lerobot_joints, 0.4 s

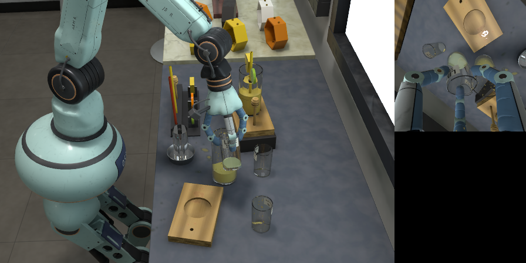R joints 27 5 115 -6 40 -121, 385 -228 190, 14 -21 -97, -14 96 -23, 45, tips 0 -31 146, 27 15 145, -26 15 145. Torso joints 272. Base. Camera 306 -1176 997, 0 78 -63, 100 -3 -4
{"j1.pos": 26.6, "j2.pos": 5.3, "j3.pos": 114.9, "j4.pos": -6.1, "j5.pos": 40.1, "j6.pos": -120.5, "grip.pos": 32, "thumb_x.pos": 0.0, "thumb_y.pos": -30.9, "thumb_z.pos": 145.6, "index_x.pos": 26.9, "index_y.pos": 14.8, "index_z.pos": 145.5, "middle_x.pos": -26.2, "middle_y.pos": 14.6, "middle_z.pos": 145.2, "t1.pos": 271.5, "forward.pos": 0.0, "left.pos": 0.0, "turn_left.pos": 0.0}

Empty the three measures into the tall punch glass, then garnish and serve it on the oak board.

{"j1.pos": 20.5, "j2.pos": 3.1, "j3.pos": 120.1, "j4.pos": -24.6, "j5.pos": 35.5, "j6.pos": -100.9, "grip.pos": 21, "thumb_x.pos": 0.0, "thumb_y.pos": -10.9, "thumb_z.pos": 137.7, "index_x.pos": 3.0, "index_y.pos": 0.6, "index_z.pos": 133.5, "middle_x.pos": -3.5, "middle_y.pos": 1.7, "middle_z.pos": 134.7, "t1.pos": 271.6, "forward.pos": -0.1, "left.pos": -0.1, "turn_left.pos": 0.0}
